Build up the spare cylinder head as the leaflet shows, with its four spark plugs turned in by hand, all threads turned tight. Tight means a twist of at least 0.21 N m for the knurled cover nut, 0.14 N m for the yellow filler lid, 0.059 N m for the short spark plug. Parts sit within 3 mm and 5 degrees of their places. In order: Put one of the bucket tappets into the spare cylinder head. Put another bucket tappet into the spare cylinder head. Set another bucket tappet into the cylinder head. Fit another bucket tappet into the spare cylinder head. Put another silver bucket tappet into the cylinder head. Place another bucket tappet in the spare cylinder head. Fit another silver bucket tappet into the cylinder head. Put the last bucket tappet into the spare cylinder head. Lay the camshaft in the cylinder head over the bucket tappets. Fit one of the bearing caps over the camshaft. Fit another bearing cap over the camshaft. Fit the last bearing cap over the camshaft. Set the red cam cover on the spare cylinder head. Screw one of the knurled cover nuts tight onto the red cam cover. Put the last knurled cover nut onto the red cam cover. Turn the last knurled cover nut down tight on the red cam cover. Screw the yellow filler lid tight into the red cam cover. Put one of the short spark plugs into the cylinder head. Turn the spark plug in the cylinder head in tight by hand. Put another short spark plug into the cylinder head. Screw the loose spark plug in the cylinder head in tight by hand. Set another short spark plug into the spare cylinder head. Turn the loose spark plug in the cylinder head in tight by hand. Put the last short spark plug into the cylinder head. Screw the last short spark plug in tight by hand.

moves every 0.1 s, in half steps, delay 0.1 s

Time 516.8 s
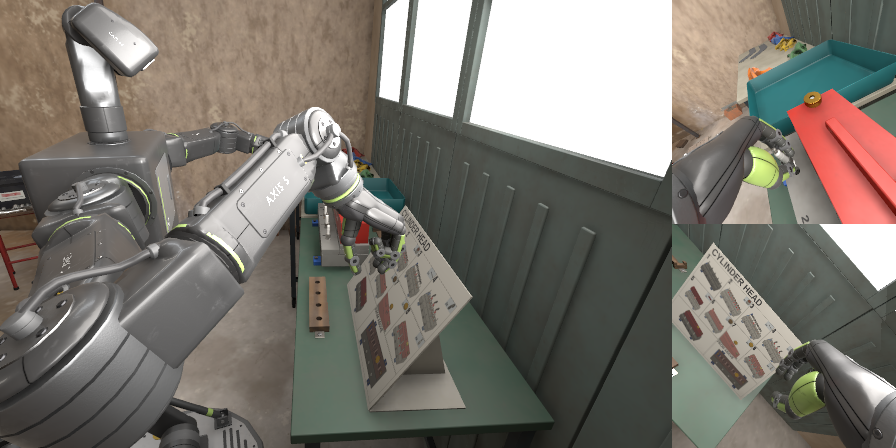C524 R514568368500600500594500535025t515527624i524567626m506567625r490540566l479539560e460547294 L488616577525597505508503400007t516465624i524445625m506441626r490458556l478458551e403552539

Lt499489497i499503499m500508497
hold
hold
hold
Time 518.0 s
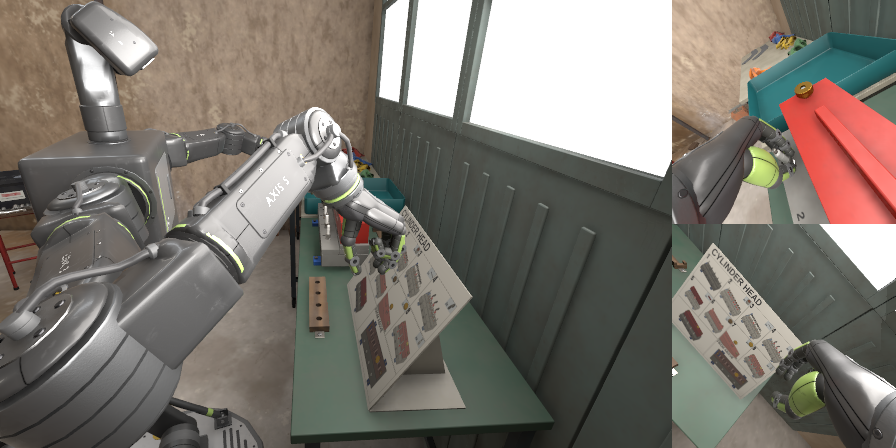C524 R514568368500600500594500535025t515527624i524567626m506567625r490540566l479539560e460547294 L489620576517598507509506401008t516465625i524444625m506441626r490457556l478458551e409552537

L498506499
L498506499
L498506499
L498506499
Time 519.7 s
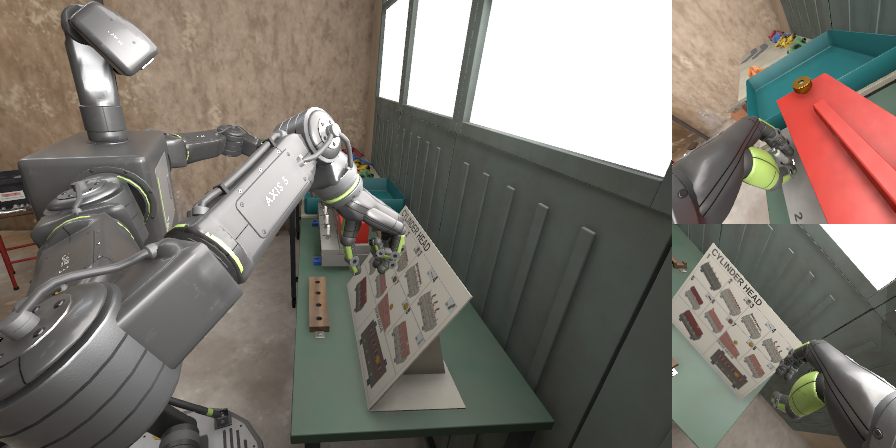C524 R514568368500600500594500535025t515527624i524567626m506567625r490540566l479539560e460547294 L489622576518598507509506401014t516469624i524442625m506437626r490457556l478458551e409553537

Lt500506500m500494500r500502507l501502506
Lm500499500r500501506l500501503
Lr500501503
Lr500500502l500500502
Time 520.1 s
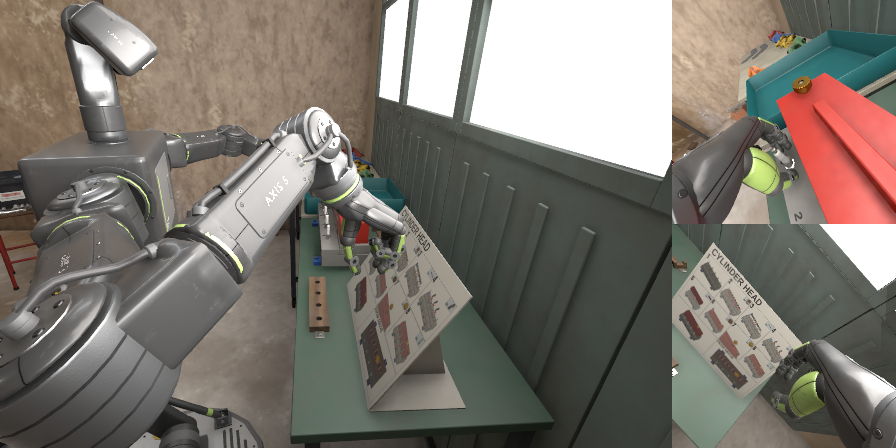C524 R514568368500600500594500535025t515527624i524567626m506567625r490540566l479539560e460547294 L489622576518598507509506401031t515476625i524431625m506430626r490459563l478460556e409553537

Lr500500502
L498496499
L499496504496500495500r500500502l501500502
L499496514491500486500
L491498518491500486500
L481498516496500492500
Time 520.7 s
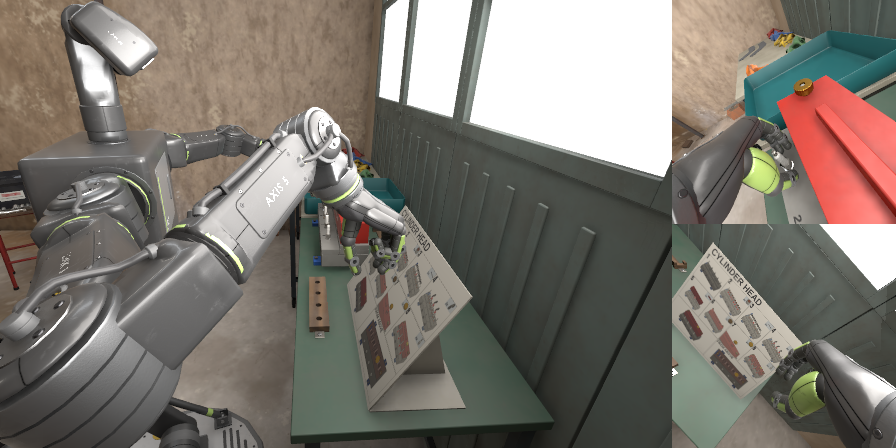C524 R514568367500600500594500535025t515527624i524567626m506567625r490540566l479539560e460547294 L489622577520598505509503400031t515476625i524431625m506430626r490459565l479460559e407554537

L478498516
L478498519t499498500
L488498523t498495499
L498500526t498491499
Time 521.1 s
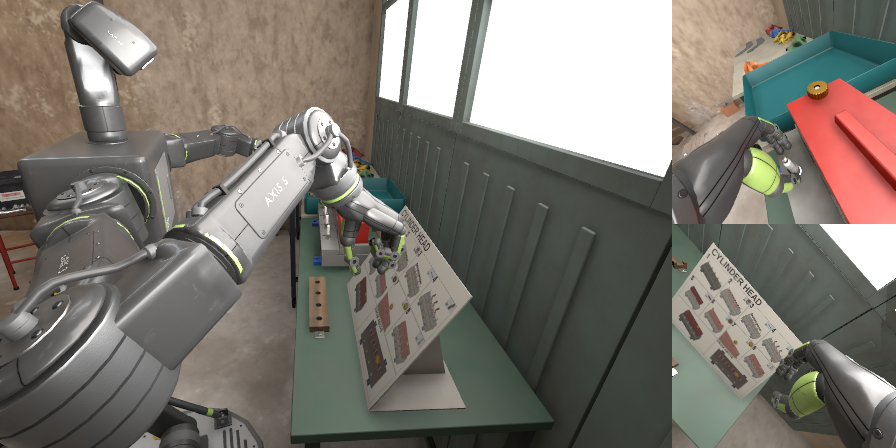C524 R514568367500600500594500535025t515527624i524567626m506567625r490540566l479539560e460547294 L486621580526597502509500400037t517483625i524431625m506430626r490459566l479460559e403554539

L493500530t499487498
L476502535t502482498
L472502504t504478498
L487500440t504491499
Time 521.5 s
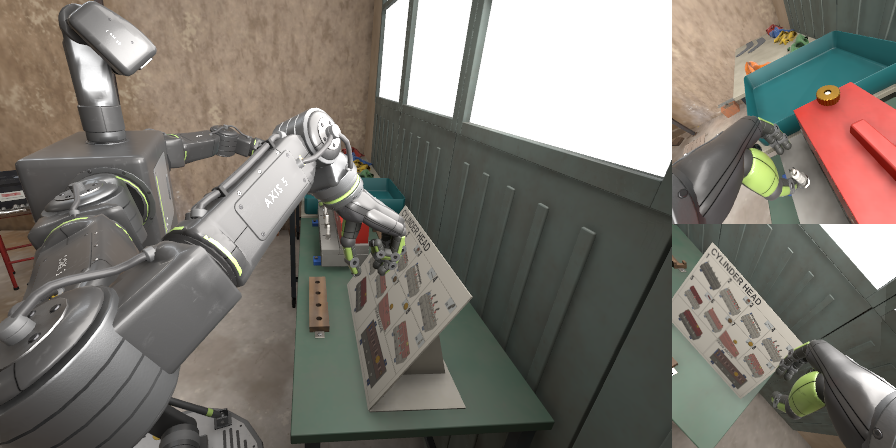C524 R514569367500600500594500535025t515527624i524567626m506567625r490540566l479539560e460547294 L484621586526597502509500400033t512479624i524431625m506430626r490459566l479460559e402555539

L512496434t501502501e506494499
L541494479t501506501e548496486
L536496509
L504498515t500503500
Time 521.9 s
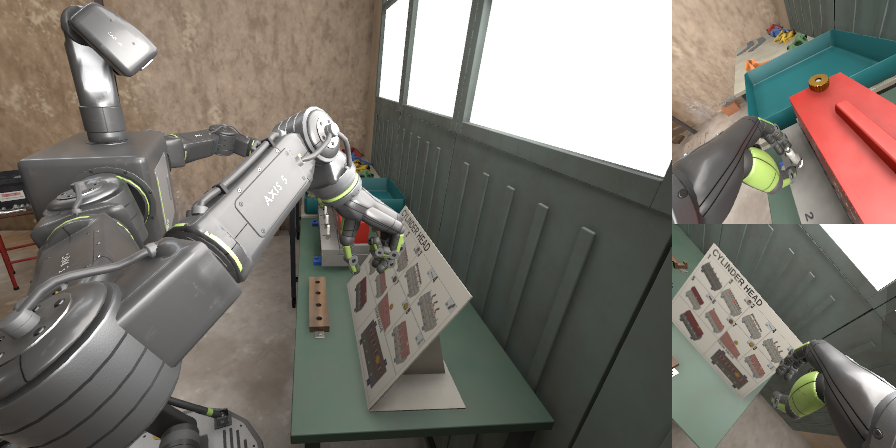C524 R514568368500600500594500535025t515527624i524567626m506567625r490540566l479539560e460547294 L487622578526597502509500400027t515473624i524430625m506430626r490459566l479460559e403554539

L480500517
L476498522
L484498525
L495500526t499492499
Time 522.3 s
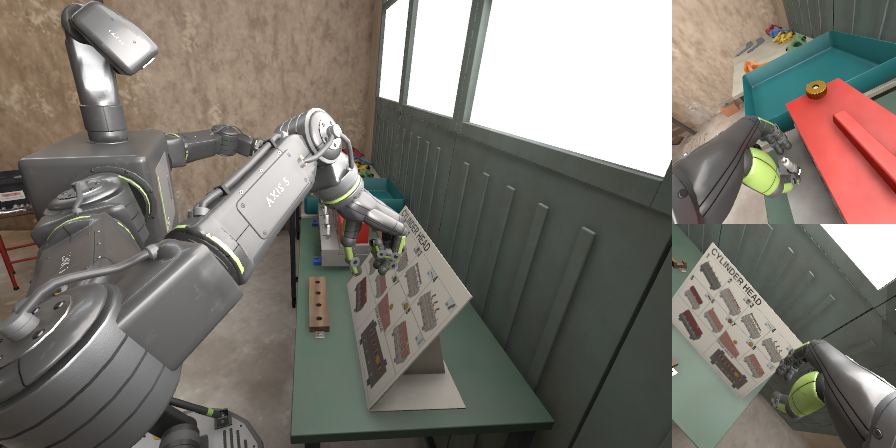C524 R514569367500600500594500535025t515527624i524567626m506567625r490540566l479539560e460546294 L486622580526597502509500400037t516482625i524430625m506430626r490459566l479460559e403554539

L494500531t500488499
L480500533t504485499
L477500498t507485499
L485500436t503496500
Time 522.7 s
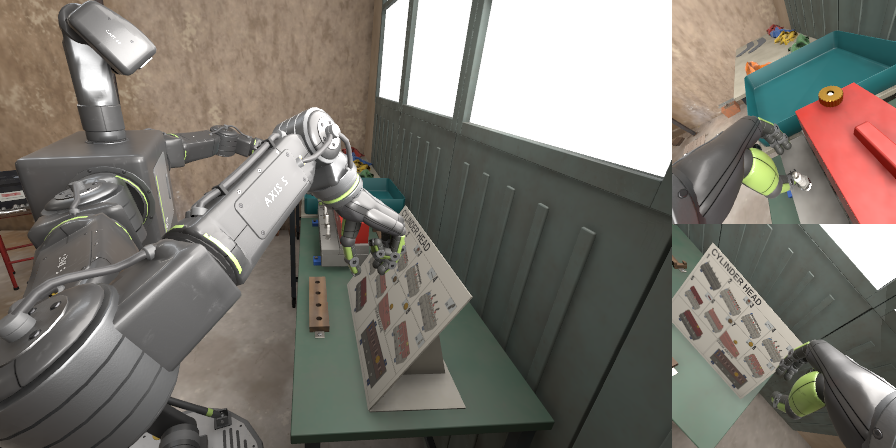C524 R514568367500600500594500535025t515527624i524567626m506567625r490540566l479539560e460546294 L484622586526597502509500400031t513476624i524430625m506430626r490459566l479460559e402554539

L512494434t501502500
L541494479t499505501
L536498509
L502500517e507498498
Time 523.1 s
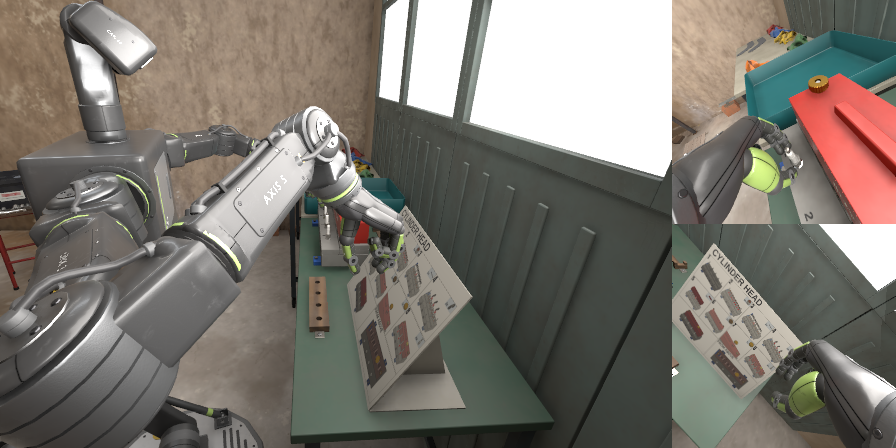C524 R514568367500600500594500535025t515527624i524567626m506567625r490540566l479539560e460546294 L487621577526597503509500400028t515474624i524430625m506430626r490459566l479460559e403554539

L480498517e486492505
L476498519
L484498525t499495499
L497500528t499492498
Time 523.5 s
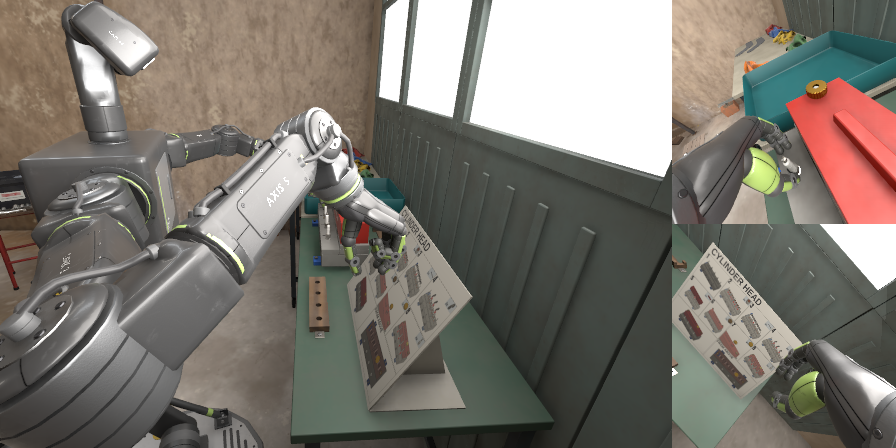C524 R515569367500600500594500535025t515527624i524567626m506567625r490540566l479539560e460547294 L487622580526597502509500400035t516481625i524430625m506430626r490459566l479460559e403554539

L494500531t501488498
L480500533t504485498
L478498496t507486498
L485498436t502497500
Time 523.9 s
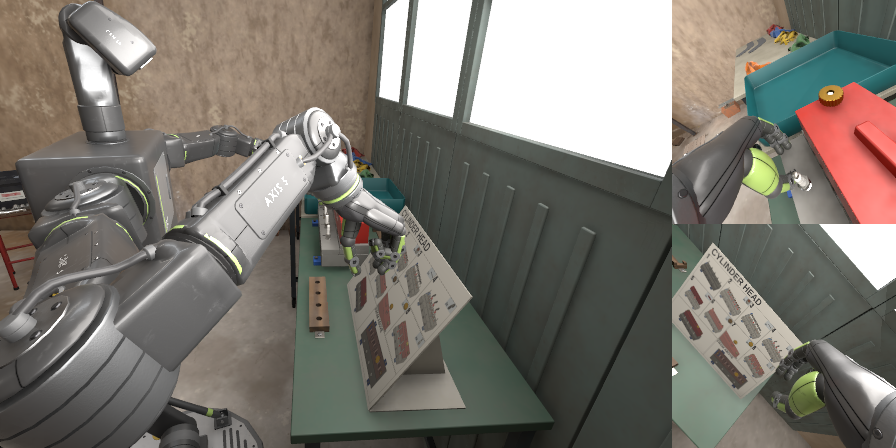C524 R514568367500600500594500535025t515527624i524567626m506567625r490540566l479539560e460547294 L484622586526597502509500400030t513476624i524430625m506430626r490459566l479460559e402554539

L512494434t500503501
L538496479
L534500511
L504500515t500502500e510496497
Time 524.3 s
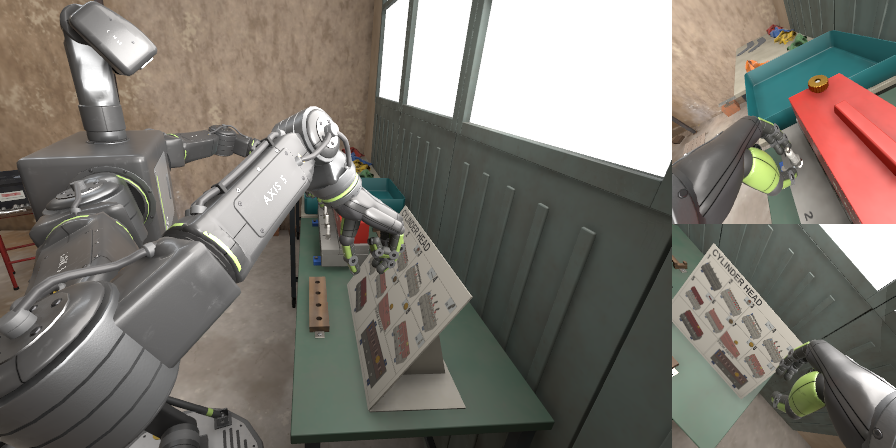C524 R514568368500600500594500535025t515527624i524567626m506567625r490540566l479539560e460547294 L485622577526597502509500400028t515473624i524430625m506430626r490459566l479460559e403554539

L481498518
L476496522
L484496525t499495500
L497498528t499492499
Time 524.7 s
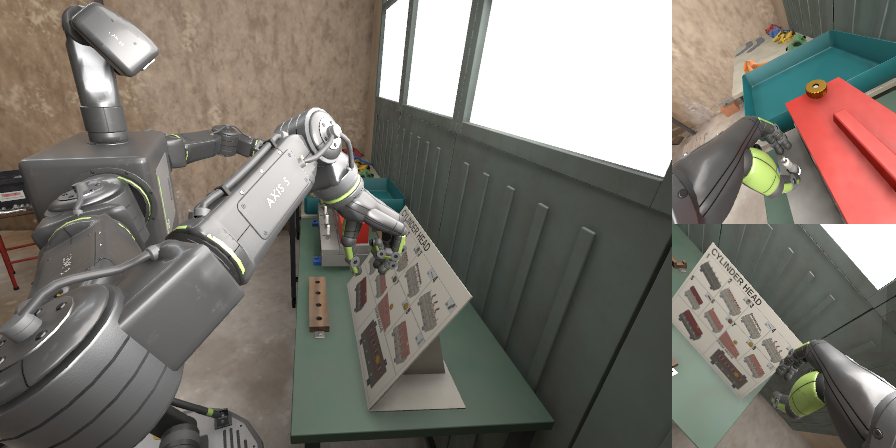C524 R514568367500600500594500535025t515527624i524567626m506567625r490540566l479539560e460547294 L486622580526597502509500400037t516482625i524430625m506430626r490459566l479460559e403554539

L496500529t501488499
L480500533t504484499
L477500498t507485499
L485498436t503496500
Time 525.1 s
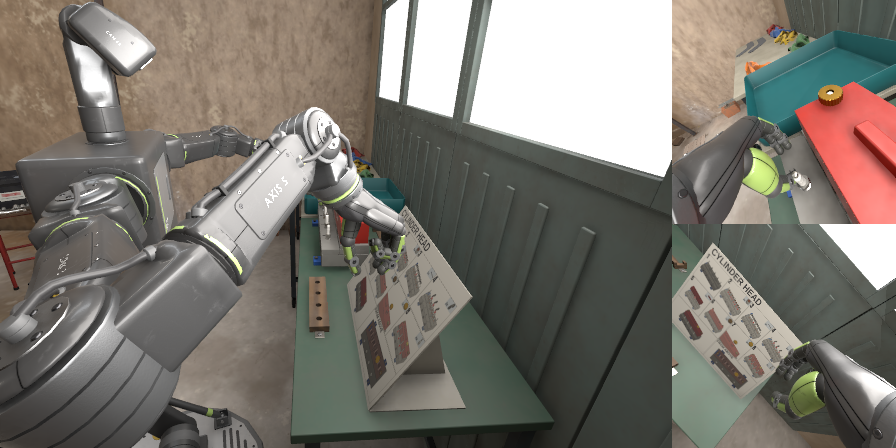C524 R514568367500600500594500535025t515527624i524567626m506567625r490540566l479539560e460547294 L484622586526597502509500400030t513476624i524430625m506430626r490459566l479460559e402555539

L495494426t501503500
L497494460
Lt499504500
hold
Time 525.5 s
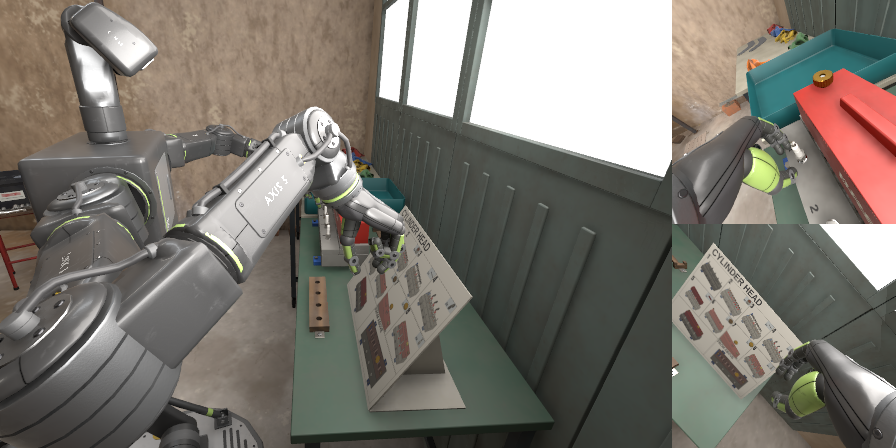C524 R514568367500600500594500535025t515527624i524567626m506567625r490540566l479539560e460547294 L482622575526597503509500400028t516474624i524430625m506430626r490459566l479460559e399554540

hold
hold
L526498509e534496491
L546498519
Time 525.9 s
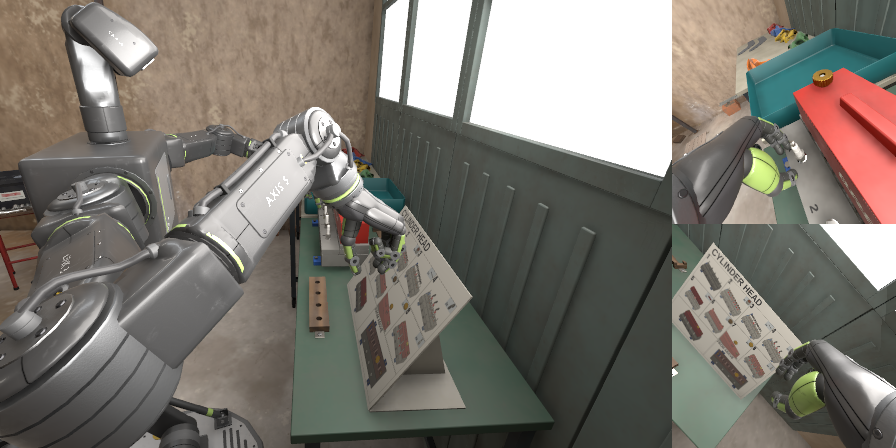C524 R514568368500600500594500535025t515527624i524567626m506567625r490540566l479539560e460547294 L483622576526597502509500400030t515475624i524430625m506430626r490459566l479460559e399554540

L527496518
L489498514
L475496516
L479496522
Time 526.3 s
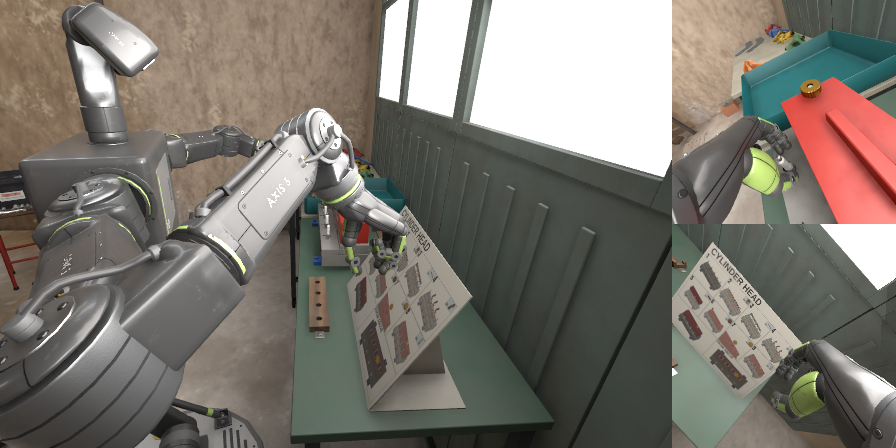C524 R515569367500600500594500535025t515527624i524567626m506567625r490540566l479539560e460547294 L488622579525597502509500400033t516478625i524430625m506430626r490459566l479460559e404554538

L490498527t499494500
L498498529t500491499
L490500530t502487499
L479500522t506485499
